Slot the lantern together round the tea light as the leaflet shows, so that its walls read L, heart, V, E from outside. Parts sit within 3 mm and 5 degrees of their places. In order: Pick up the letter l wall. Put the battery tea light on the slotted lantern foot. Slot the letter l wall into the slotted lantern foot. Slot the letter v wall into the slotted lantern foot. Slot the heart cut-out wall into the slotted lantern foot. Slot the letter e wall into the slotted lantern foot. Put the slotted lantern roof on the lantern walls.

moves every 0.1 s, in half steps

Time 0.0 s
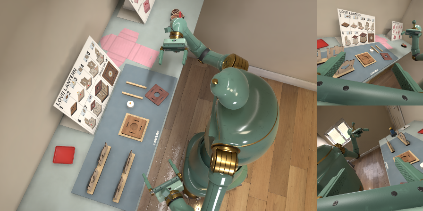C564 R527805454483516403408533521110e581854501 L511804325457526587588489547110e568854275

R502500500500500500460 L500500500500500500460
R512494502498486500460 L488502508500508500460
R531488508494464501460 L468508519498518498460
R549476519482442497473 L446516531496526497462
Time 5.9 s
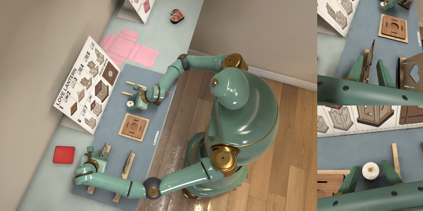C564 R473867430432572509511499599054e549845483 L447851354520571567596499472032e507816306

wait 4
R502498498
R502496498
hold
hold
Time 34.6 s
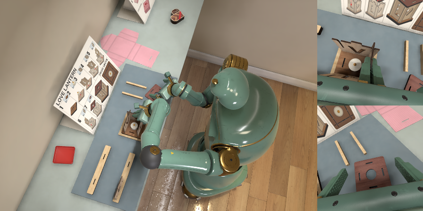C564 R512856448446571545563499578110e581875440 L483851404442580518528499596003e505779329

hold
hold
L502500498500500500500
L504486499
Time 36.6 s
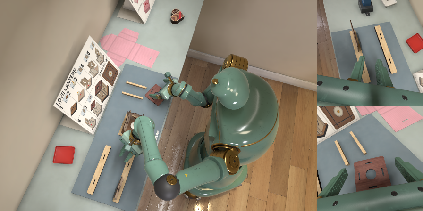C564 R512856448446571545563499578110e581874440 L473831338461581456425499566026e519765297

L480520383498440500500
L483532402498450500500
L489544427496464499500
R500506498 L491554448498478502500
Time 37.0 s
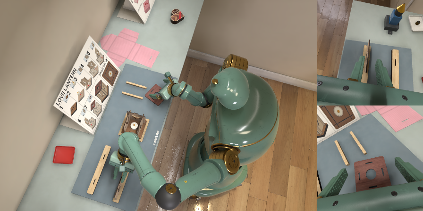C564 R512856448446571545563499578110e581874440 L469838317480581445406501534026e519770291

R499520494e513506506 L494562464498488502500
R500526490500498500500e519506509 L496558477498494500500
R502524490e516506511 L498548487
R501518494e513504508 L499530494
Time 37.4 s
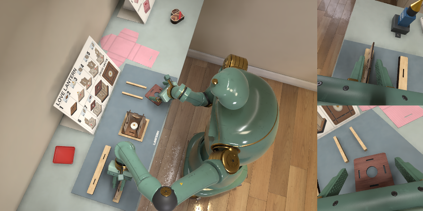C564 R511861446446572544562498578110e584876442 L468850312484580443404501528026e517778290

Re506502503 L500512498
hold
L502500500
hold
L502500500500500500474
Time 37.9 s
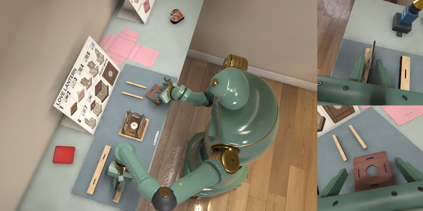C564 R511862446446571544562499578110e585876443 L468852311484580443404501528026e517779289

hold
L500498500
hold
L500486500
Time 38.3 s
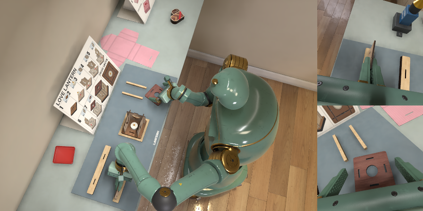C564 R511862446446572544562499578110e585876443 L468852311484580443404501528003e517779290

L502464500
L503444509500506500500
L504436523500514500500
L505442550500530500500
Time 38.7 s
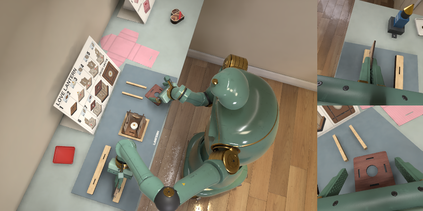C564 R511862446446571544562499578110e585876443 L468842314480581444406500534003e519773289

R502500500 L507456585500550500500
L511466610500566500500
L514472624502574500500e497472528
L516474629502578500500e495478528
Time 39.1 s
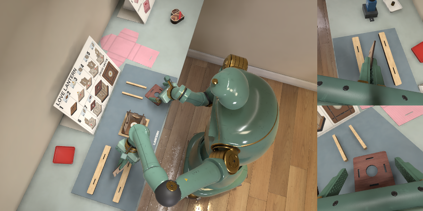C564 R511862446446571544562499578110e585876443 L471834336457580459431500572003e519767295

L517474631502578500500
L517476631502578500500
L519476633502578500500
R500508500 L520476627502576500500
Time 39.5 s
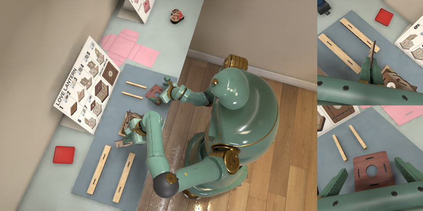C564 R511862446446571544562498578110e585876443 L475828365441580490483500599003e517764301

R498524502e512504514 L522478618502570500500
R495532503e517506517 L518488595502556498500
R497530504e514504523 L512500561502538498500
R500520500 L507506532502520500500
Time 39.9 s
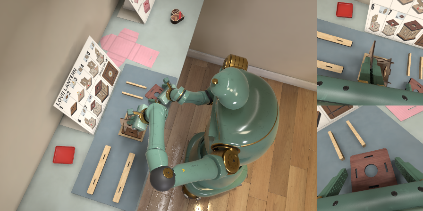C564 R511868446446572544562498578110e588877447 L478826385443581515525500597003e514766306

R500508500 L502504513502508500500
hold
hold
hold
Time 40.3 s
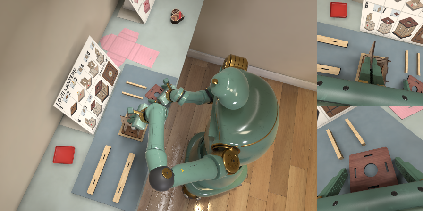C564 R510870446446571544562499578110e589877448 L479826387443580518529499596003e514766306

L502514500
L502532500e493510507
L500540502500502500500e491514505
R502500500 L502544500e489520504
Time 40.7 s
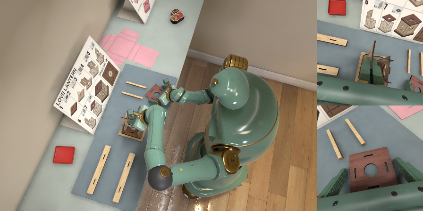C564 R511869446446571544562499578110e589877448 L478832387443580518529499596003e512769307

L502552500e487524506
L502558500
L502558500
L502550500
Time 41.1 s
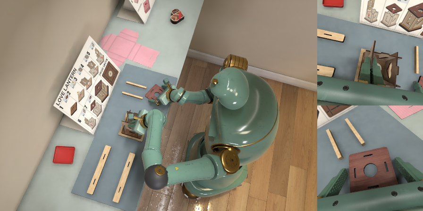C564 R511870446446572544562499578110e589877448 L479845387444581518529499596003e509775309

L502536500
L502524500
hold
L502508498
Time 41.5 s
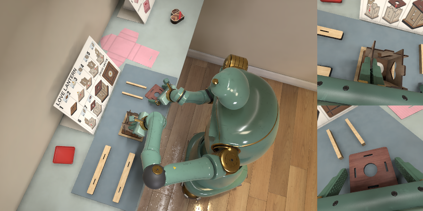C564 R511869446446571544562499578110e589877448 L479849387443580518529499596003e508778310

hold
hold
L502504500498500500500
L502500500496500499500
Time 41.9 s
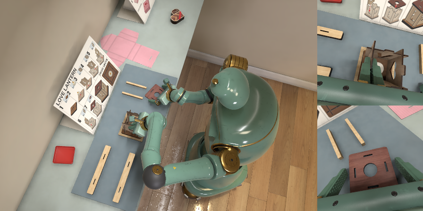C564 R511870446446571544562499578110e589877449 L479849387442580518529499596003e508778310

L500502500492500501500
L500502500492500501500
L500502498500500500500
L500500498509500497500
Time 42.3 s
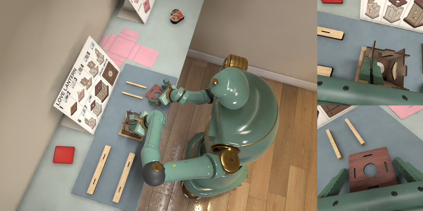C564 R511870447446572544562499578110e589877448 L479850387442580516529502596003e507777312

L502498498513500496500
L502498498513500496500
L502500500504500499500
L504502503496500499500
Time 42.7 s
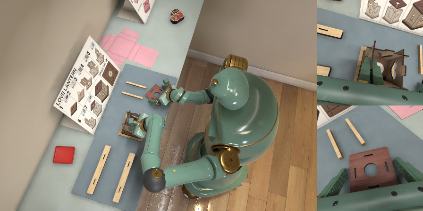C564 R511869446446571544562499578110e589877448 L479850387443580521529496596003e508780308

L503504505494500501500
L502506502
L502506500498502498500
hold
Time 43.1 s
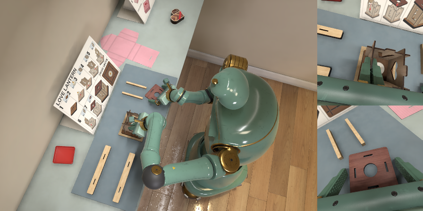C564 R511870446446571544562499578110e589877448 L479851387443580518529499596003e507779310

L502498500500500500500
hold
hold
L502502500
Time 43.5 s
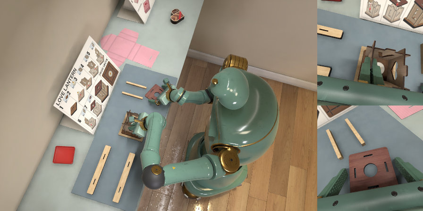C564 R511870446446571544562499578110e589877448 L479851387443580518529499596003e507779310

L502506500
L502510500
L502510500
hold
hold
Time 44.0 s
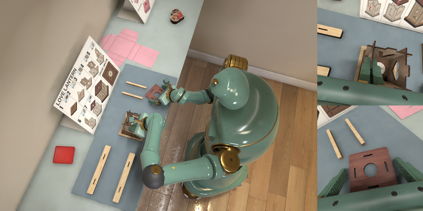C564 R511869446446571544562499578110e589877448 L479852387443580518529499596003e507780310

R500500500498500500478 L502504500500500498523
hold
R500498500500500500500
L502498500
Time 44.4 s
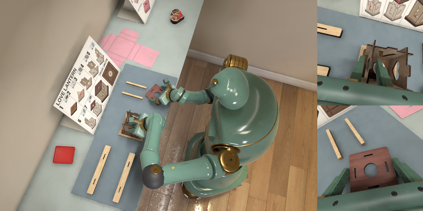C564 R511870447446572544562499578099e589877448 L479853387444581518529499596026e507781311

R502496498 L502494500
R500486498 L504478499e506480499
R500476500 L509458497
R502472500 L509442495
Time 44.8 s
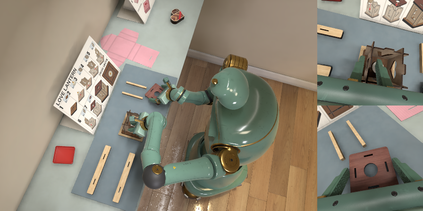C564 R510867446446572544562499578099e587877446 L480848387444581518529499596026e508777310

R502476500 L506436491
R500486500 L499436482500504500500
R500494500 L491442470500506500500
L474458451500510500500
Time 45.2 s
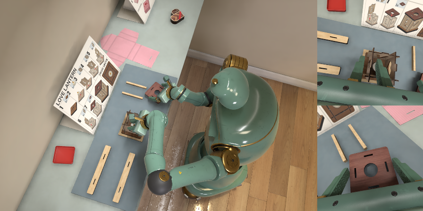C564 R511864446446572544562499578099e586876443 L479835383444580520531499595026e513771302

L457478433500514500500
L445500419500518500500e540528414
L440516414500520502500e541536420
L443520419500518502500e536536437
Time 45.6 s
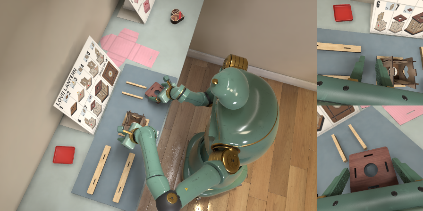C564 R510863446446572544562499578099e586876443 L468834366447580527544499590026e521777284

L451518430500514500500
L462512449500510500500
L476508465500508500500
L489504482
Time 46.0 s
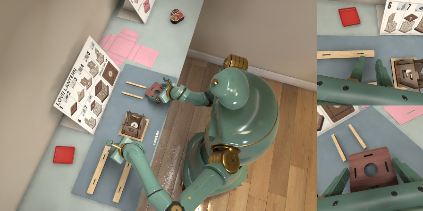C564 R510864446446572544562499578099e586876443 L459837355450580532552498585026e526782277

hold
hold
hold
hold
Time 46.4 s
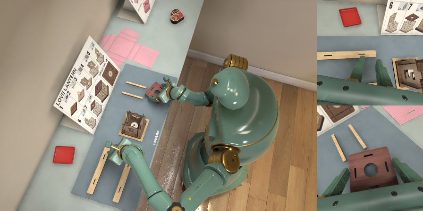C564 R510864446446572544562499578099e586876443 L459837354450580532552498585026e526782276

R502498500
R502488500e498492500 L502488500500500502500e500508498
R502472500e500476500 L504470501e503510494
R502458498e502460500 L504456499e505500497
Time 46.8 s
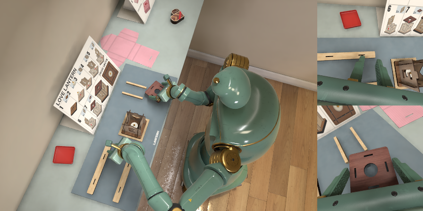C564 R511859446446572544562499578099e586874443 L459832354449580532552499585026e527783276

R502448498502500502500e502452498 L502448498e504492501
R502446500e499452494 L500446500e504486503
R500454500500500500500e500456498 L500454500e504482503
R500462500e503456505 L500462500e506480503
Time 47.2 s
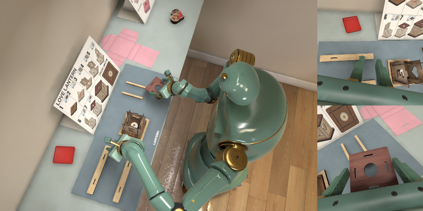C564 R511848446446571544562499578099e586863442 L459822354449580532552499585026e528780276

R502460500e504456503 L502460500e505478505
R502460500e504456503 L502462500e503480505
R500464500e503456505 L500464502e503482507
R500470500e506458509 L498470502e503484507
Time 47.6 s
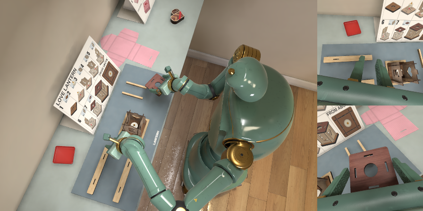C564 R511840446446571544562499578099e587853443 L459813354449580532552499585026e529776277

R500480500e508464514 L500482500e503492507
R500492500500498498500e505480509 L500494500498500500500e501506504
hold
hold
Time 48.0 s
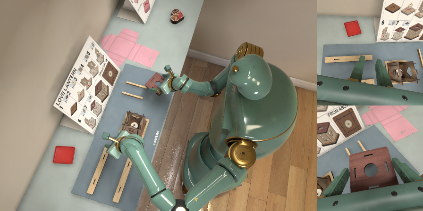C564 R510839446446572544562498579099e588849445 L459813354450580532552499585026e529776278

hold
hold
R492496478498496502500
R482496454498490502500
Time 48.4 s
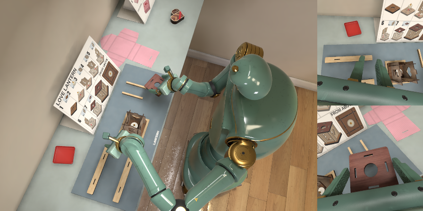C564 R509838443445572542560499580099e587849444 L459812354449580532552499585026e529776278

R470496428495482503500
R462496408493476503500
R458494395493474503500
R455492388493472505500
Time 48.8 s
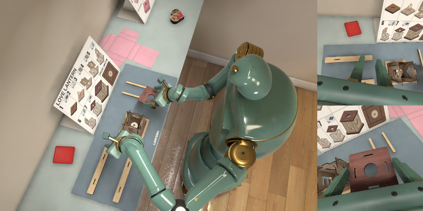C564 R500838423437572530546503589099e580846439 L459812354449580532552499585026e529776278

R455494388493472505500
R460496395493476503500
R467498409495482503500
R475500424497488504500
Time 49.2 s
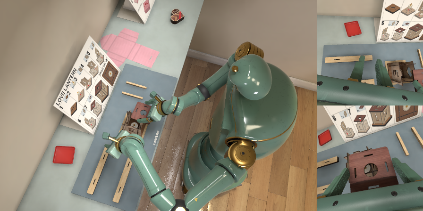C564 R492838401432571518532507595099e572840434 L459812354449580532552499585026e529776278

R482500444
R489500459498496500500e482484489
R496500479
R499500494
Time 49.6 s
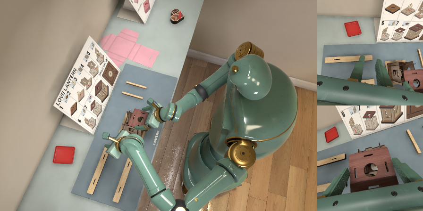C564 R489838394432572516530508595099e568837431 L459812354449580532552499585026e529776278

hold
hold
R483504505
R465510512500498500500
R461512513500498498500
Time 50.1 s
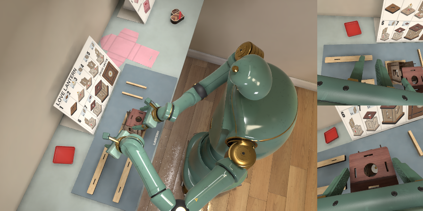C564 R485839395432572515529507595099e565835433 L459812354449580532552499585026e529776278

R467510512
R483508505500498500500
R496508501
R500506500
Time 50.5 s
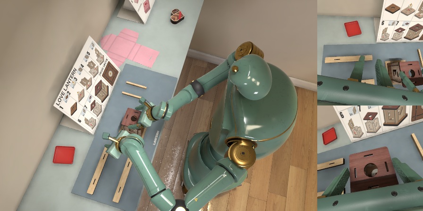C564 R481842397433572515529507596099e563834436 L459812354449580532552499585026e529776278

hold
R500500498
R501500496
R499500494
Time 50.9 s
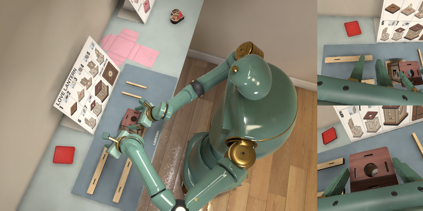C564 R480843397433572515529507596099e563834436 L459812354449580532552499585026e529776278

hold
R502498500
R503500505
R503502505
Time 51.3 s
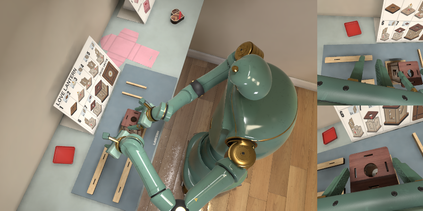C564 R480843397432572515529507596099e563834436 L459812354449580532552499585026e529776278

R502504502
hold
hold
hold
R500498500
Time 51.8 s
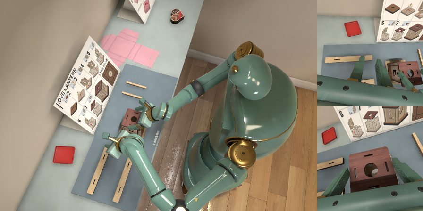C564 R480843397432572515529507596099e563834436 L459812354449580532552499585026e529776278

R500496500
hold
hold
R502500500
R502504500
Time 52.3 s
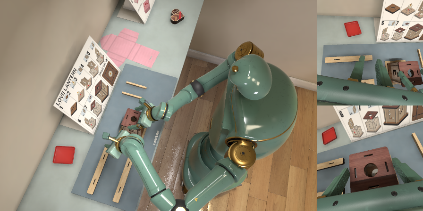C564 R480843397432572515529507596099e563834436 L459812354449580532552499585026e529776278

hold
hold
hold
R500498500
R500496500
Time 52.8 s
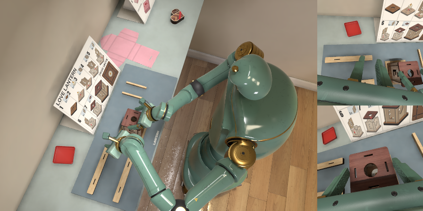C564 R480843397432572515529507596099e563834436 L459812354449580532552499585026e529776278

hold
hold
R502500500
R502504500
hold
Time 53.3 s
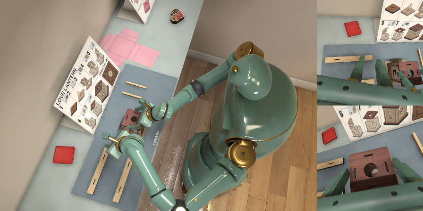C564 R480843397432572515529507596099e563834436 L459812354449580532552499585026e529776278

hold
hold
R500498500
R500496500
hold
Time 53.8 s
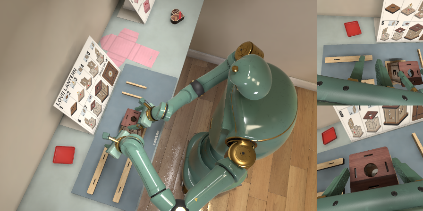C564 R480843397433572515529507596099e563834436 L459812354449580532552499585026e529776278

hold
R502500500
R502504500
hold
hold
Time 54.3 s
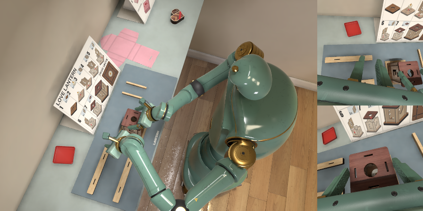C564 R480843397432572515529507596099e563834436 L459812354449580532552499585026e529776278

hold
R500498500
R500496500
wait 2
R502500500
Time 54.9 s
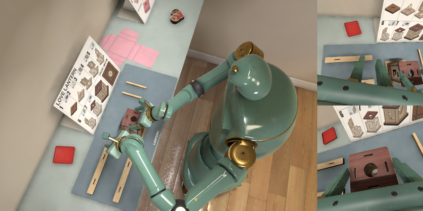C564 R480843397433572515529507596099e562834436 L459812354449580532552499585026e529776278

R502504500
hold
hold
hold
R500498500
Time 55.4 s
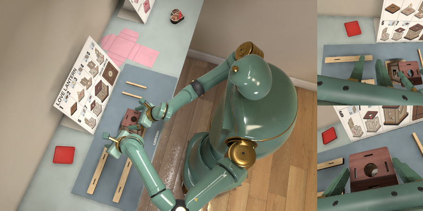C564 R480843397432572515529507596099e563834436 L459812354449580532552499585026e529776278

R500496500
hold
hold
R502500500
R502504500
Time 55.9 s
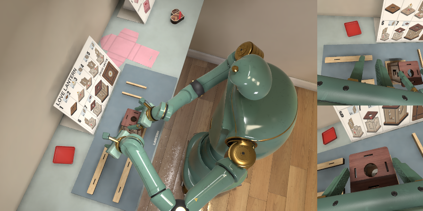C564 R480843397432572515529507596099e563834436 L459812354449580532552499585026e529776278

hold
hold
hold
R500498500
R500496500
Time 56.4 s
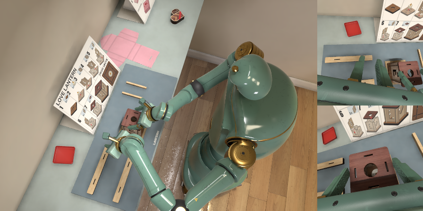C564 R480843397432572515529507596099e563834436 L459812354449580532552499585026e529776278

hold
hold
R502500500
R502504500
hold
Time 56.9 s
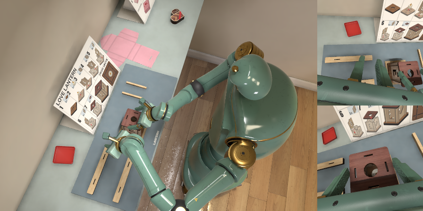C564 R480843397432572515529507596099e563834436 L459812354449580532552499585026e529776278

hold
R500498500
R500496500
hold
hold
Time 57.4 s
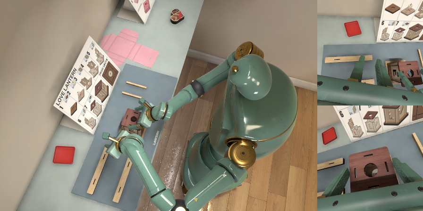C564 R480843397433572515529507596099e562834436 L459812354449580532552499585026e529776278

R502500500
R502504502
hold
hold
R500498500
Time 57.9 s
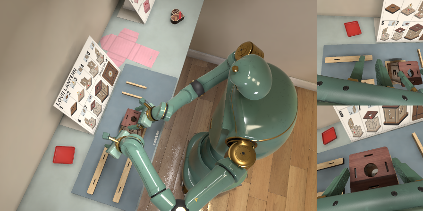C564 R480843397432572515529507596099e563834436 L459812354449580532552499585026e529776278

R500496500
hold
hold
R502500500
